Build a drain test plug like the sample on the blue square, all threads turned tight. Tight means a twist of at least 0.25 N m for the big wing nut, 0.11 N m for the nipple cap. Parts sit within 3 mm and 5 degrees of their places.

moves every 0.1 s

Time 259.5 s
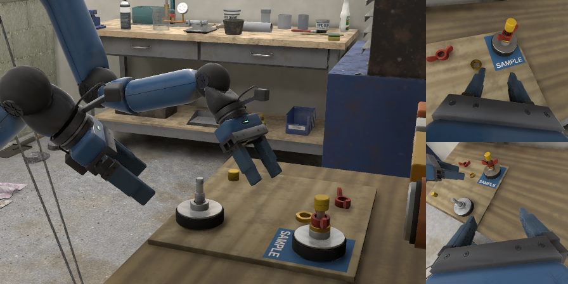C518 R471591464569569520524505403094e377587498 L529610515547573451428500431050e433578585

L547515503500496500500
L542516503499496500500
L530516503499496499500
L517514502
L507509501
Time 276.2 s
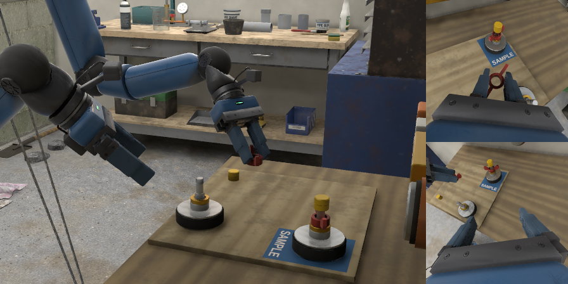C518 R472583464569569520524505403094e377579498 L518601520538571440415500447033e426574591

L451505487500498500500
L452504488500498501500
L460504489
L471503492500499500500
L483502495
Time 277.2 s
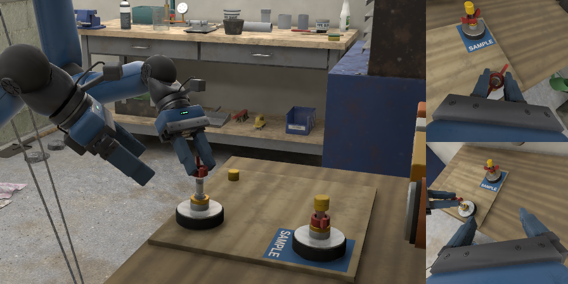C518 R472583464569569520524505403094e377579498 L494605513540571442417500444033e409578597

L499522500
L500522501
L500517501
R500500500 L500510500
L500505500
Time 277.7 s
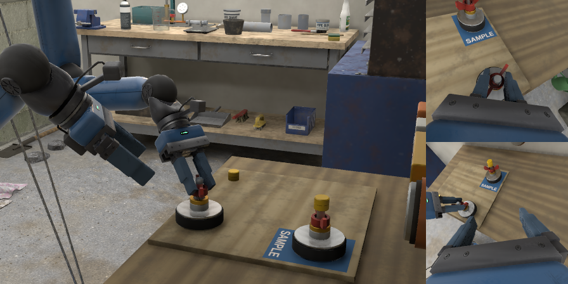C518 R472583464569569520524505403094e377579498 L494615513540571442417500444033e408578598

L500503500500500500500
hold
hold
L499503499500508500500
L498504499500517500500
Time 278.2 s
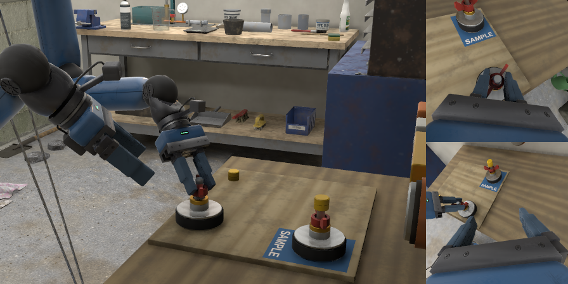C518 R471583464569569520524505403094e377579498 L493615513537571440415500448033e409578597

L498504499500523500500
L498504499501527500500
L497504499501529500500
L497504499501530500500
L497504500501530500500
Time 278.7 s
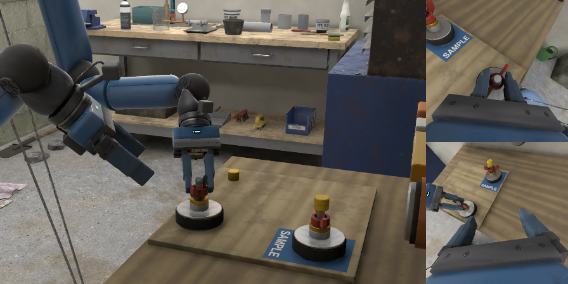C518 R471583464569569520524505403094e377579498 L492615513504570429400500495033e420576593

L498504500501529500500
L498504500501529500500
L498504500501530500500
L498504501501530499500
L498504501500528499500
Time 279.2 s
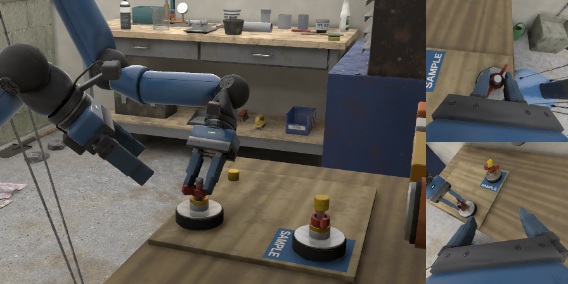C518 R471583464569569520524505403094e377579498 L491615513466570438412500548033e440567585

L499504501501525500500
L499504501501520499500
L500503500500511499500
L500503500500504499500
hold
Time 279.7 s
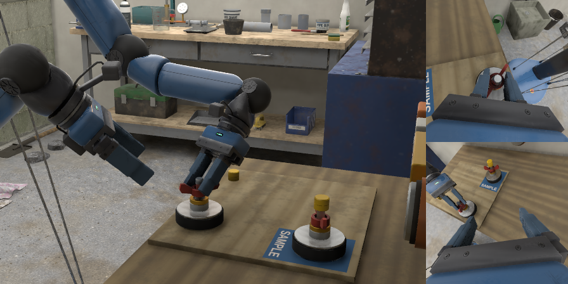C518 R471583464569569520524505403094e377579498 L490615514449570450430500571033e450559579

hold
L501502499500500500540
L501502499500500499540
L501501499500500499540
L501501499500500499540
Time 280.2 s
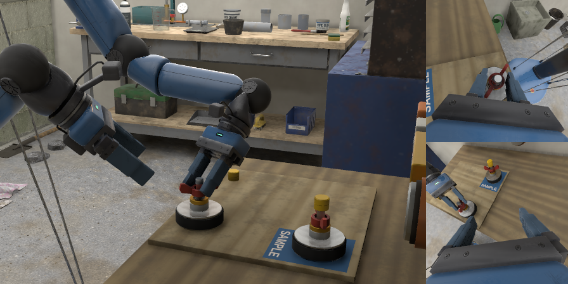C518 R471583464569569520524505403094e377579498 L490615514449571450430500571048e450559579

L500501500500500500540
L500500500500500500539
hold
hold
hold
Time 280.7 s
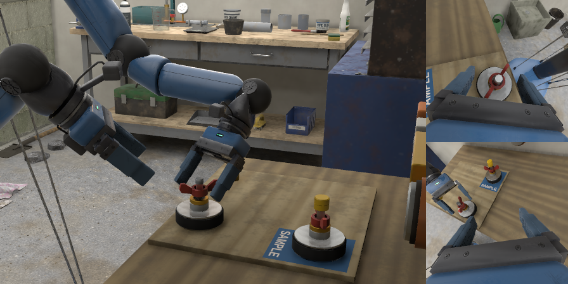C518 R471583464569569520524505403094e377579498 L490615513450571450430500571094e450559578

L500500500501500499500
L500501501505500495500
L500502501509499491500
L500502501513499487500
L501501501516499484500
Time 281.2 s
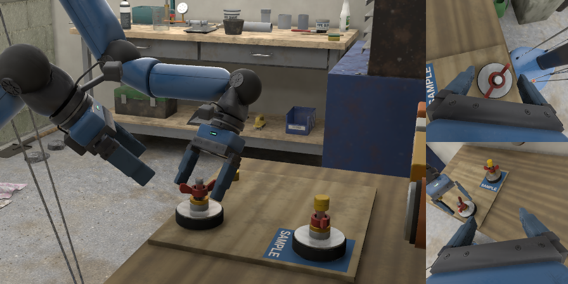C518 R472583464569569520524505403094e377579498 L491616514460582460429500571094e445562578

L501502502517498483500
L501502502517498484500
L502501502517499484500
L503501502517499484500
L502501502515499486500
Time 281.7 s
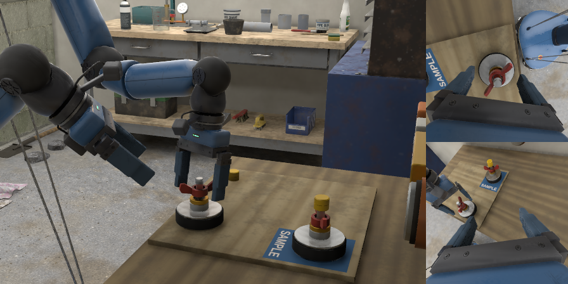C518 R472583464569569520524505403094e377579498 L492617515489599489427500569094e437565573

L501500502512499489460
L500499501507499494460
L500500500502500498460
hold
L500500501
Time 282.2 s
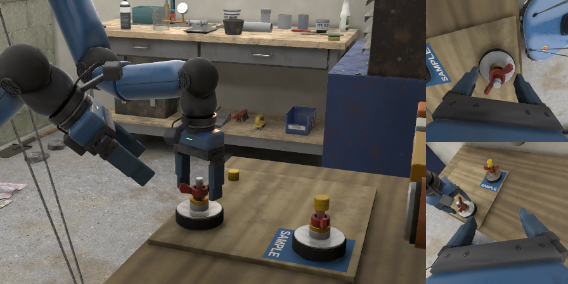C518 R472583464569569520524505403094e377579498 L492617515500600500427500568072e435565571

L500499501500500500460
L500500500500500500460
L499500500500500500460
L499500500500500500460
L500500500500500500460
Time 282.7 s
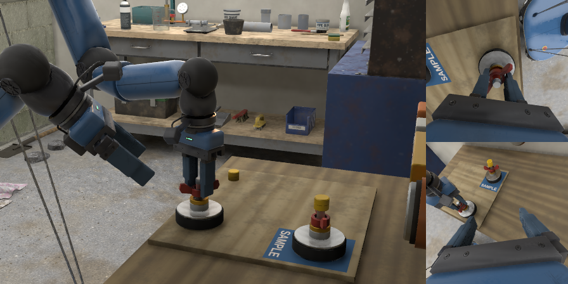C518 R471583464569569520524505403094e377579498 L492617515500600500427500568034e434565571

L500500500500500500466
hold
L500500500500502500500
L500502500500516500500
L500504500500532500500
L500504500500545500500
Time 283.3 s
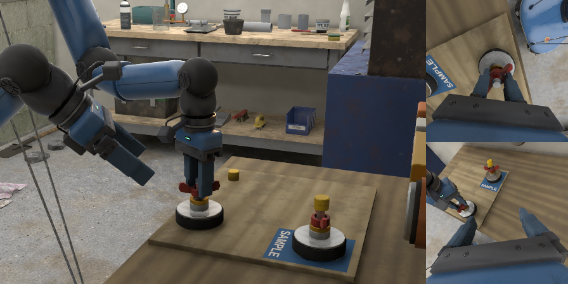C518 R471583464569569520524505403094e377579498 L492617516500600500439500579033e434565571

L500504500500554500500
L501504500500558500500
L501504499500559500500
L501504499500559500500
L500504499500559500500
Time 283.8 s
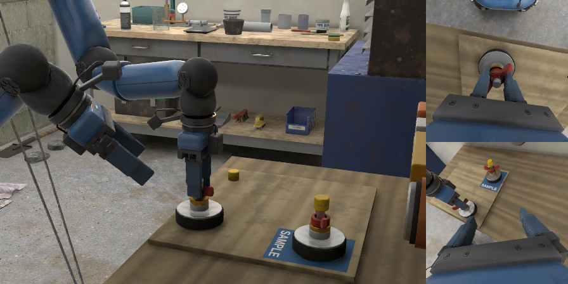C518 R471583464569569520524505403094e377579498 L492617516500600500546500589033e435565571

L500504499500559500500
L500504498500559500500
L500504498500559500500
L500504498500560500500
L500504498500560500500
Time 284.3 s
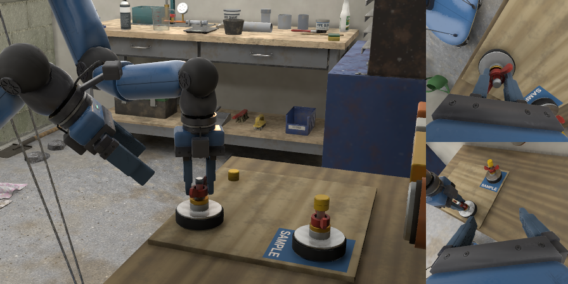C518 R471583464569569520524505403094e377579498 L492617516500600500600500498033e435565571

L499504498500559500500
L499504498500559500500
L499504498500559501500
L498504498500559501500
L498504499500559501500
